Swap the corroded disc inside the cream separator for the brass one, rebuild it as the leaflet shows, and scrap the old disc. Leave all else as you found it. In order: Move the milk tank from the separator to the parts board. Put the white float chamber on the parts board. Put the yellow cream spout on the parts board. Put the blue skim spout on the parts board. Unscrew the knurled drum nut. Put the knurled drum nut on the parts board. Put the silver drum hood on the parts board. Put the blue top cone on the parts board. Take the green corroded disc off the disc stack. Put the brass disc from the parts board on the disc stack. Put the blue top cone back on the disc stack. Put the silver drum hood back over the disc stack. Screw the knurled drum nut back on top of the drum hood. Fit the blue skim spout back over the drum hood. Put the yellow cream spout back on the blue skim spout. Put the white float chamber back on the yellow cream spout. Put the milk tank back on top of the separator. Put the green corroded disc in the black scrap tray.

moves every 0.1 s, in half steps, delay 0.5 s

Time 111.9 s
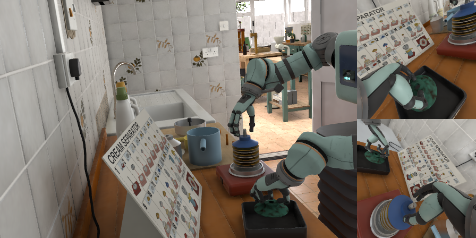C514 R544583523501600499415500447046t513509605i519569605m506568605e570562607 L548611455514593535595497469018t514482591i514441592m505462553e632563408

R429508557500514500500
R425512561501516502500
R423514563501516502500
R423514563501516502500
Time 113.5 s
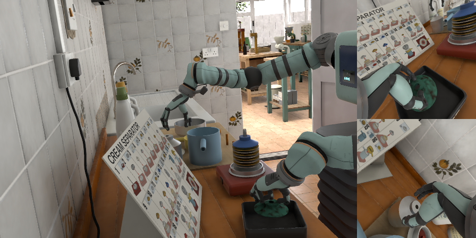C514 R488585565501600500402501482055t513506605i520573605m506574605e570555614 L548611455514593534595497469018t513482591i514441592m505462553e632563408

hold
hold
hold
hold
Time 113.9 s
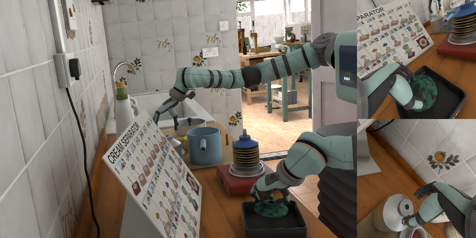C514 R480589571501600500401501488055t513506605i520573605m506574605e568553610 L548611455514593534595497469018t513482591i514441592m505462553e632563408

hold
Lt502490496
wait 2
R504508499
R502520495t500502500i500497500m500497500
R501524497t500504500i500495500m500495500
R503522501t500504500i500495500
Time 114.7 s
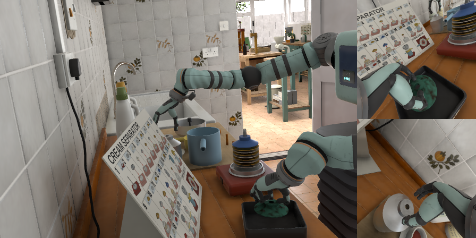C514 R480589571500600500401500488055t513506605i520573605m506574605e568554610 L548611455514593535595497469018t513482591i514441592m505462553e632563408

R503512501t500504500i500495500m500495500
Rt500504500i500495500m500495500
Rt500504500i500495500m500495500
Rt500504500i500495500m500495500
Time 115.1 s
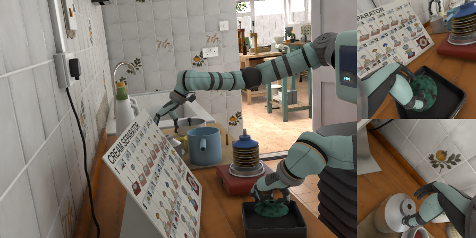C514 R481591570500600500401500488055t513506605i520573605m506573605e568555609 L548611455514593534595497469018t514482591i514441592m505462553e632563408

Rt500504500i500495500m500495500
Rt500504500i500495500m500495500
Rt500499500i501500500m500498500
Rt500508498i500497499m500497499
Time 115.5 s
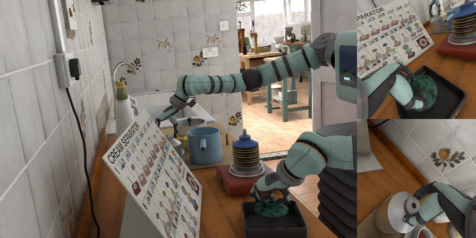C514 R480595570500600500401500488044t513510605i520567605m506567605e568556609 L548611455514593535595497469018t514482591i514441592m505462553e632563408

Rt501517497i499494499m499494498
Rt501523494i499490498m499491497
Ri499490498
Rt502522494i499488497m500488496
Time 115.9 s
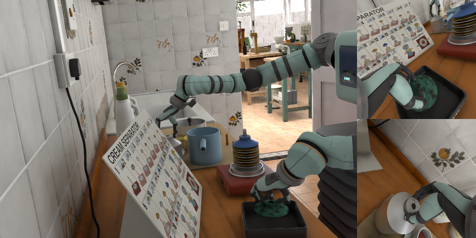C514 R480595570500600500401500488037t513513605i520562605m506562605e568556609 L548611455514593535595497469018t514482591i514441592m505462553e632563408

R505494502t502521495
R504482500
R504464500
R509442496500498500500
R514424492498496501500
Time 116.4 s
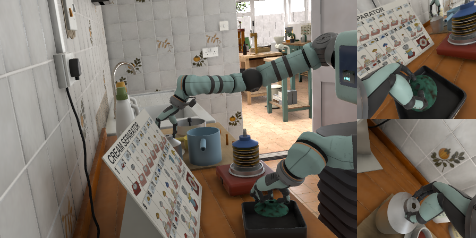C514 R480595570500600500401500488033t513516604i520561605m505562605e568556609 L548611455514593535595497469018t514482591i514441592m505462553e632563408

R520412490500494500500
R525402486499494498500
R533404481499492498500
R544412470500488500500
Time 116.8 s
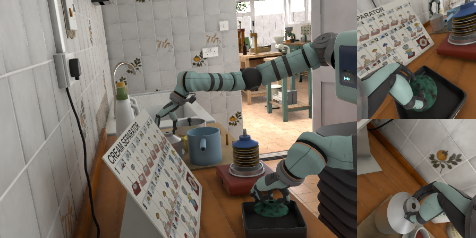C514 R481590570500600500401500487033t513516604i520561605m506561605e568555610 L547611455514593535595497469018t514482591i514441592m505462553e632563408

R558428461500484500500
R570442452500480500500
R578456445499478498500
R581466444499476498500
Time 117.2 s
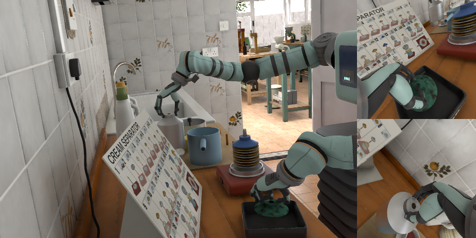C514 R485571567500600500401500483033t513516604i520561605m506561605e567549612 L548611455514593535595497469018t514482591i514441592m505462553e632563408

R581470444499476498500
R583472443499476498500
R582472441499476498500
R582472441499476498500
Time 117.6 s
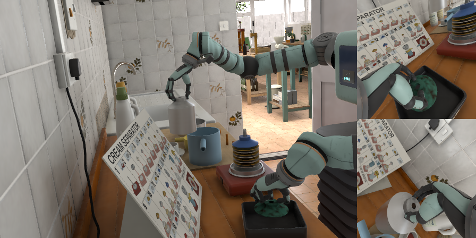C514 R498557557499600500404499470033t513516604i520561605m506561605e566544614 L548611455514593535595497469018t514482591i514441592m505462553e632563408

R584474440499476498500
R582480441499476498500
R578484445499478498500
R572490452499480498500
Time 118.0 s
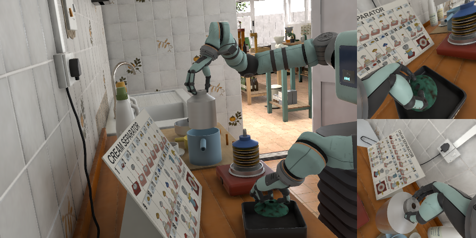C514 R515551544499600500411499454033t513516604i520561605m506561605e566542614 L548611455514593535595497469018t514482591i514441592m505462553e632563408

R558496461500484500500
R543504473500488500500
R526512484499492498500
R513518495e502526493
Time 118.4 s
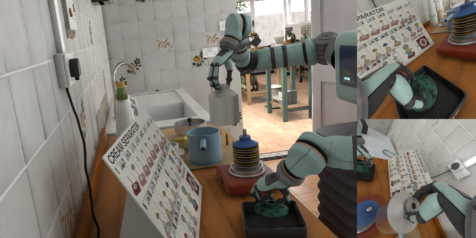C514 R532546531500600500420500439033t513516604i520561605m506561605e565538610 L548611454514593535595497469018t514482591i514441592m505462553e632563408

R506512500e502524493
Re500506500
hold
R503496503
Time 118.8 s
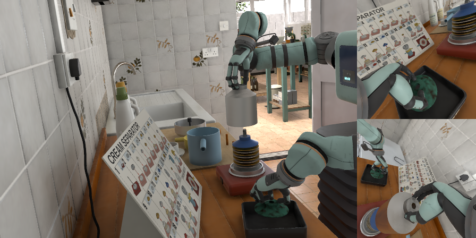C514 R543547523499600500428500431033t513516604i520561605m506561605e563536606 L548611454514593535595497469018t514482591i514441592m505462553e632563408

hold
hold
hold
R502498506
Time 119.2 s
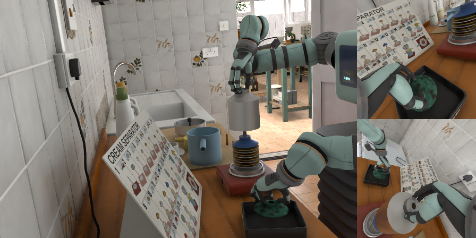C514 R544550522500600500428500431033t513516604i520561605m506561605e564539605 L548611455514593535595497469018t514482591i514441592m505462553e632563408

hold
hold
hold
R503508501
R503522501501500502500
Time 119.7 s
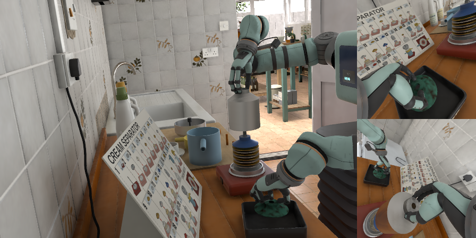C514 R544550522500600500428500431033t513516604i520561605m506561605e564539605 L548611454514593535595497469018t514482591i514441592m505462553e632563408

R501538502
R501548504
R501556504e513558501
R503560503e516560503
R503556503
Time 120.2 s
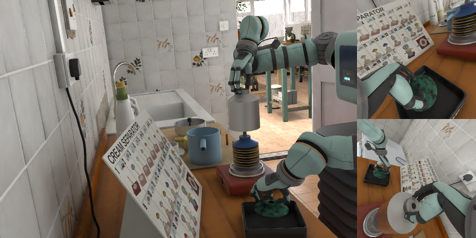C514 R544551522500600500428500431033t513516604i520561605m506561605e564540605 L548611454514593535595497469018t514482591i514441592m505462553e632563408

R503552503
R503542501
R501532502
R501526502
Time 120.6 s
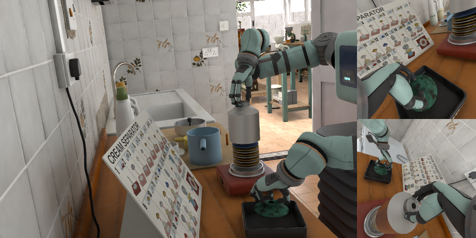C514 R544562522500600501428500431033t513516604i520561605m506561605e566549606 L548611454514593535595497469018t514482591i514441592m505462553e632563408

R503520503
R503510503
hold
hold
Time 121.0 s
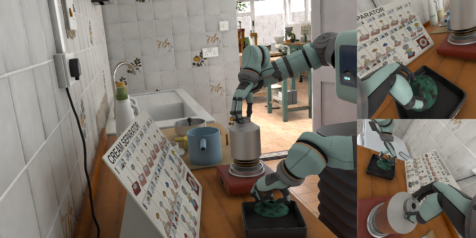C514 R544574522500600501428500431033t513516604i520561605m506561605e569558607 L548611454514593535595497469018t514482591i514441592m505462553e632563408

hold
Lt500490496
hold
hold
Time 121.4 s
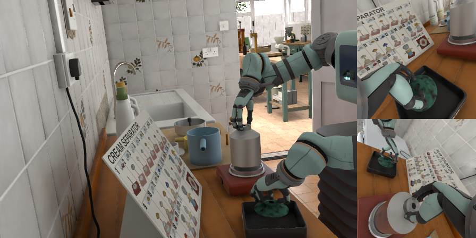C514 R544579522500600501428500431033t513516604i520561605m506561605e570561607 L548611454514593535595497469018t514482591i514441592m505462553e632563408

hold
R501502502498500501500
R503510501
R503512503500504500500
R501510504500512500500
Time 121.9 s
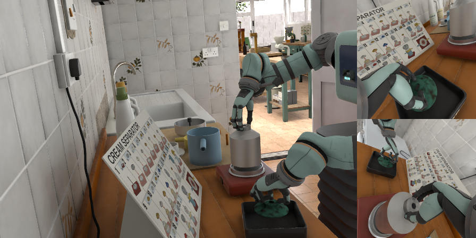C514 R544579522500600501428500431033t513516604i520561605m506561605e570561607 L548611454514593535595497469018t513482591i514441592m505462553e632563408

R501506502498522501500
R503504501500528500500
R503502503500530500500
R503502503500526500500
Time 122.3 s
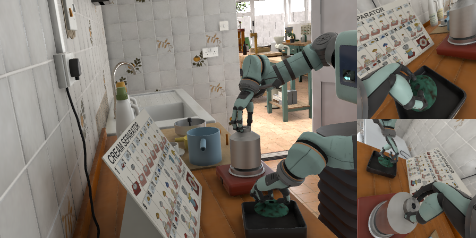C514 R544580522499600500428500431033t513515604i520561605m506561605e571562607 L548611455514593535595497469018t513482591i514441592m505462553e632563408

R503500501501516502500
R501498502
hold
hold
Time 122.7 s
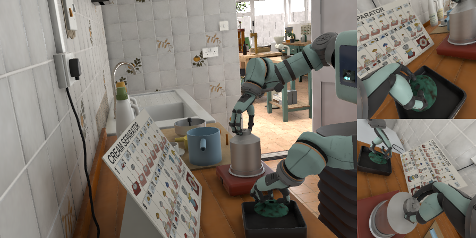C514 R544582522500600500417500444033t513515604i520560605m506561605e571563606 L548611455514593535595497469018t513482591i514441592m505462553e632563408

R503502503t501517496i499492498m499492497
R503506503t500506499i500497499m500497499
Rt500499500i500501500m500501500e506510498
R501500504t500499500i500501500m500501500
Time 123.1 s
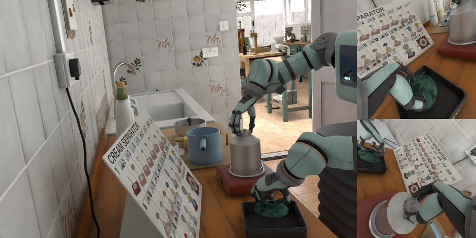C514 R544583522499600500412499453033t513515604i520560605m506561605e570563604 L548611454514593535595497469018t513482591i514441592m505462553e632563408

R501496504t500498500i500502500m500502500
R501490504t500498500i500502500m500502500
R503474503t500495500i500506500m500506500
R504458505500498500500t500497500i500504500m500504500
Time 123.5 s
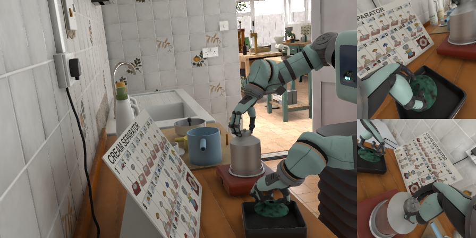C514 R544584522499600500412499453034t513515604i520561605m506561605e570563604 L548611454514593535595497469018t513482591i514441592m505462553e632563408

R504454518500494500500i500504500m500504500
R505462535500486500500
R505478558499476498500
R506494577499470498500
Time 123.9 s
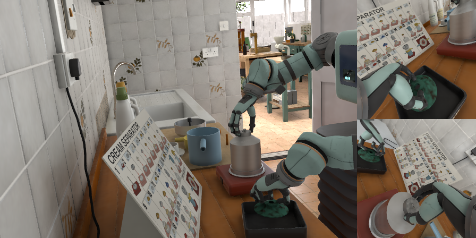C514 R544583522499600500412499453039t513512604i520563605m506564605e571563604 L548611455514593535595497469018t513482591i514441592m505462553e632563408

R508506583500468500500t500501500e540526579
R507516581500468500500e549532573
R506538579500468500500e558540570
R506560577500468500500e570546566
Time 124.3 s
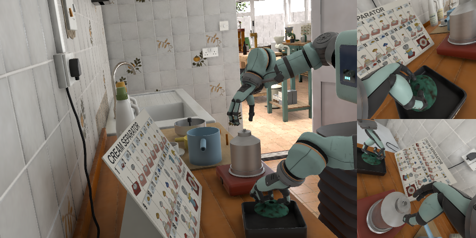C514 R544574527499600500416499446046t513510604i520568605m506568605e569558608 L548611454514593535595497469018t513482591i514441592m505462553e632563408

R504574573502470499500e574548555
R505578571502470499500e572542543
R507582570500470500500e570538538
R506582568501472502500e564532529
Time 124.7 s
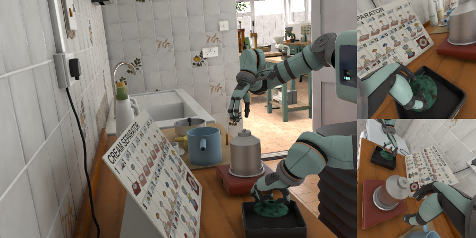C514 R546577545499600499431499427045t513510604i520568605m506568605e578563625 L548611455514593535595497469018t513482591i514441592m505462553e632563408

R505578564503474501500e555524520
R506574560503476501500e544520513
R503560542500482500500e530518506
R502542523500490500500
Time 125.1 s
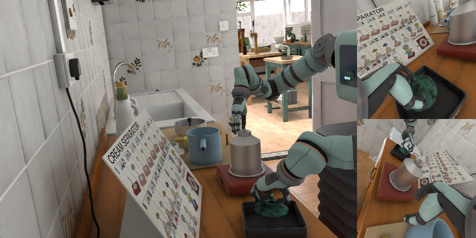C514 R546594561500600499450499413045t513511604i520568605m506568605e594573637 L548611455514593535595497469018t513482591i514441592m505462553e632563408

R501520508
R503504501
hold
hold
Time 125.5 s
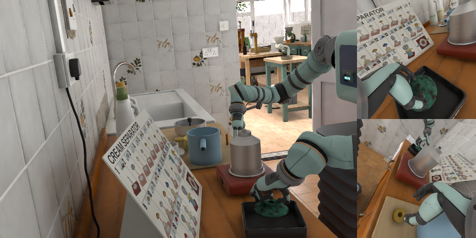C514 R547612574500600499467499406045t513511604i520568605m506568605e607579643 L548611455514593534595497469018t513482591i514441592m505462553e632563408

hold
hold
hold
R502498499
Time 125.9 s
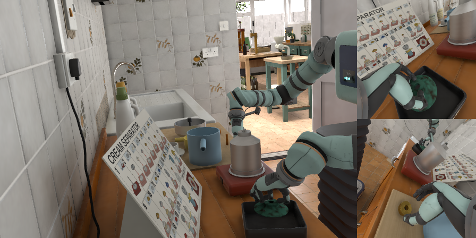C514 R547616576500600499470499405045t513511604i520568605m506568605e609581643 L548611455514593534595497469018t513482591i514441592m505462553e632563408

hold
R502496499
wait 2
R505510502502500499500
R507522502t500503500i500497500m500497500
R505526502t500505500i500495500m500495500
R503524503
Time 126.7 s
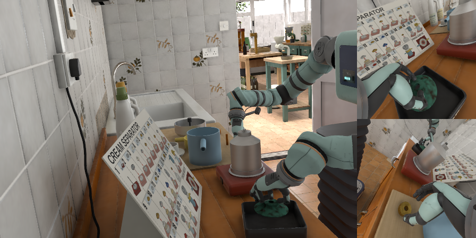C514 R547616575500600499470499405045t513511604i520568605m506568605e609581643 L548611455514593534595497469018t513482591i514441592m505462553e632563408

R504514500t499504500i500495500m500495500
Rt499504500i500496500m500495500
Rt500504500i500496500m500495500
R501496502t500504500i500496500m500495500
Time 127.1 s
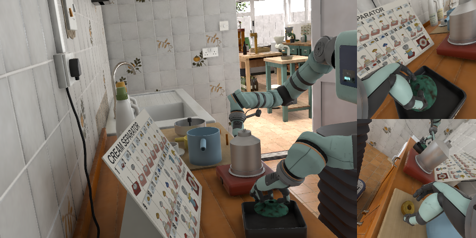C514 R548619576500600500470500405043t513512604i520567605m506567605e610582642 L548611455514593534595497469018t513482591i514441592m505462553e632563408

Rt500504500i500496500m500495500 Lt502490497
Rt500499500i500496500m500501500
Ri500498501m500501500
Rt501508499i499499500m500496499
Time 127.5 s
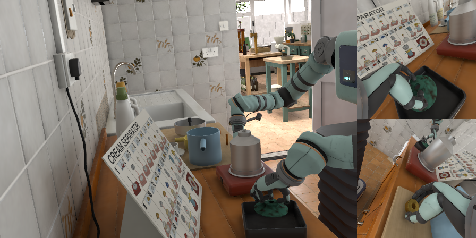C514 R548622576500600500470500405032t512516604i520561605m506561605e611584641 L548611455514593534595497469018t513482591i514441592m505462553e632563408

Rt501516497i499496499m499492498
Rt501513497i499497498m499494498
Rt501512497i499495498m500494498
Rt501512497
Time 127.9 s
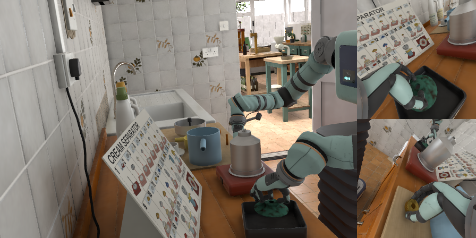C514 R548622576500600500470500405029t513517605i520558605m506559605e611583642 L548611455514593534595497469018t514482591i514441592m505462553e632563408

R502494499i499494499
R502480499
R502464495501496502500t500512497
R502446482500488500500
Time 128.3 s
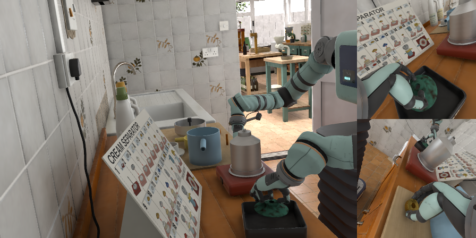C514 R548622576500600500470500405026t513520604i520558605m505558605e611583642 L548611455514593534595497469018t514482591i514441592m505462553e632563408

R499432468500480500500e454474492
R498424456500472500500t501513497m499493498e440472482
R498422445500466500500t501515496i500493498m499492497e430466473
R499422441500464500500t501517496i499492498m499491497
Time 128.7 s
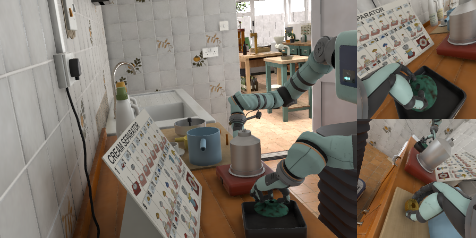C514 R548619576500600500470500405026t513520604i520558605m506558605e611583642 L548611455514593534595497469018t514482591i514441592m505462553e632563408

R499420441500464500500t501518495m500491497
R499422441500464500500i499492498
R500424442500464500500
R500428442500464500500
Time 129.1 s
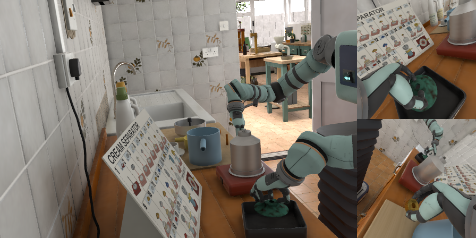C514 R548605568499600501487501401026t513520604i520558605m505558605e601577641 L548611455514593534595497469018t514482591i514441592m505462553e632563408

R499432441498464501500
R498446443498464501500
R498460443500464500500e460474428
R500474442500464500500
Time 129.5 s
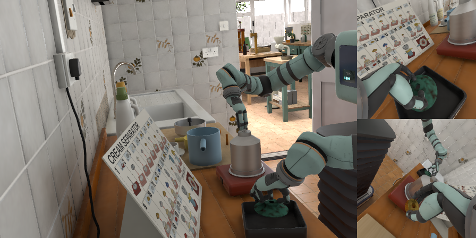C514 R547588554499600501514501401025t512520604i520558605m505558605e585567633 L548611455514593534595497469018t514482591i514441592m505462553e632563408

R500484442498464501500
R499490447498466501500
R499492453500470500500
R500494461501476502500
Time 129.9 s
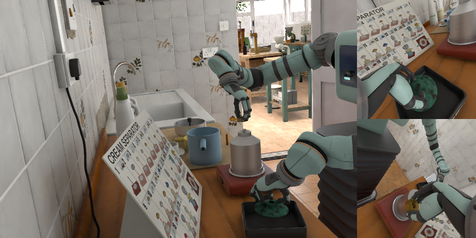C514 R546576541499600501541501409025t512520604i520558605m505558605e573557620 L548611455514593534595497469018t514482591i514441592m505462553e632563408

R502498471499482503500
R501508485498488501500
R502514493500494500500
hold
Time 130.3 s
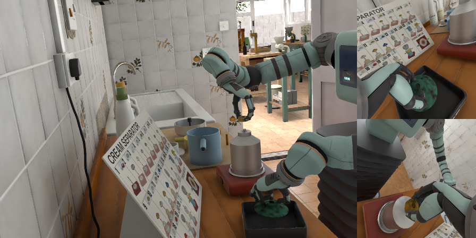C514 R545573528499600500564501423025t512520604i520558605m505558605e566553604 L548611454514593534595497469018t514482591i514441592m505462553e632563408

hold
R501498504
hold
hold
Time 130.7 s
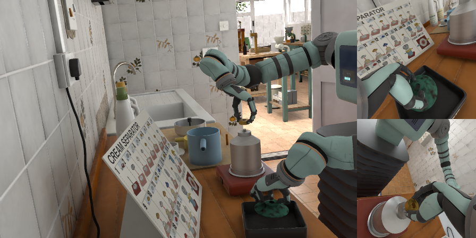C514 R545574522499600500573501432025t512520604i520558605m505558605e565550594 L548611454514593535595497469018t514482591i514441592m505462553e632563408

Lt500490496i502511496
hold
R504496505
hold
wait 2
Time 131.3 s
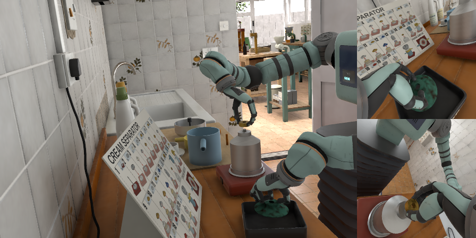C514 R545575522499600500573501432025t512520604i520558605m505558605e565551593 L548611454514593535595497469018t514482591i514441592m505462553e632563408

R501506504499498498500
R500512504
R500514504
R501512504500506500500
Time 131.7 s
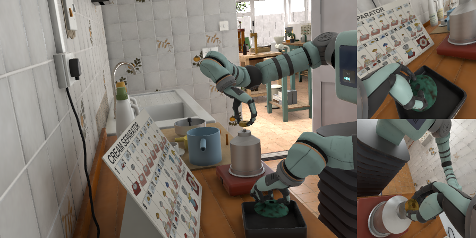C514 R545575523499600500573501432025t512520604i520558605m505558605e565551594 L548611454514593535595497469018t513482591i514441592m505462553e632563408

R503506503500530500500
R503498503498556501500
R501498504498568501500e516532543
R501498504500572500500
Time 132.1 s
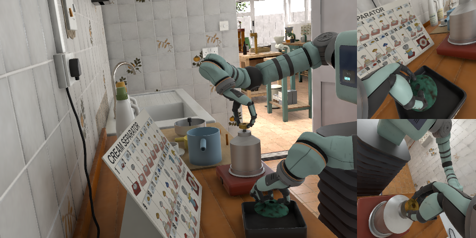C514 R544577523500600500574500433025t512520604i520558605m505558605e565552594 L548611454514593535595497469018t513482591i514441592m505462553e632563408

R501498504500572500500
R501498504497566499500
R501498504497540499500
hold
